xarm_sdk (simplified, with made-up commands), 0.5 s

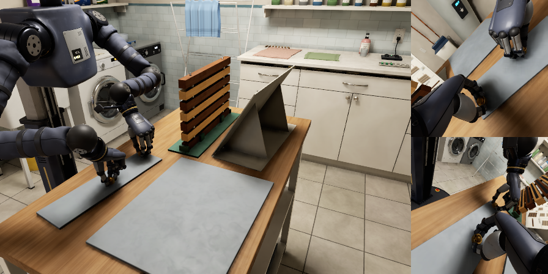R 362 -350 24, 0 0 -100, 3 100 0, 17, tips 15 30 124, 24 62 125, 6 62 125, -10 40 63, -21 39 56. L 397 -174 25, 0 0 -100, -85 52 0, 17, tips 15 -32 124, 24 -64 125, 6 -64 125, -10 -40 61, -21 -40 55. Base. Camera 788 -1030 550, -16 87 -46, 99 17 -1
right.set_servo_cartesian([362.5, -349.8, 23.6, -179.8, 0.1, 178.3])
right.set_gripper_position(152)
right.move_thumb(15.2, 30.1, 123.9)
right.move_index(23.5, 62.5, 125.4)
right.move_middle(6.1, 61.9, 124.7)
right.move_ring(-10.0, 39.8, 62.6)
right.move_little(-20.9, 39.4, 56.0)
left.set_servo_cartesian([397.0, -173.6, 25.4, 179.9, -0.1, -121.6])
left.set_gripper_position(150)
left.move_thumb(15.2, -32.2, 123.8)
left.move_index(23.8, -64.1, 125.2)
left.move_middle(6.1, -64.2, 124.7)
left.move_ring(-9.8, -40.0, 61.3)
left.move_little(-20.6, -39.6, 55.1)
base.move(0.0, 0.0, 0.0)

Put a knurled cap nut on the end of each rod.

right.set_servo_cartesian([377.5, -333.4, 85.5, -179.8, 0.2, 178.1])
right.set_gripper_position(18)
right.move_thumb(17.1, 49.2, 117.5)
right.move_index(21.9, 50.5, 121.4)
right.move_middle(6.0, 52.0, 120.8)
right.move_ring(-9.9, 40.2, 58.4)
right.move_little(-20.8, 39.5, 53.1)
left.set_servo_cartesian([408.7, -139.6, 90.5, 180.0, -0.1, -117.1])
left.set_gripper_position(19)
left.move_thumb(16.8, -50.6, 117.4)
left.move_index(21.8, -53.5, 122.2)
left.move_middle(6.0, -54.6, 121.5)
left.move_ring(-9.8, -40.5, 58.0)
left.move_little(-20.6, -39.8, 52.5)
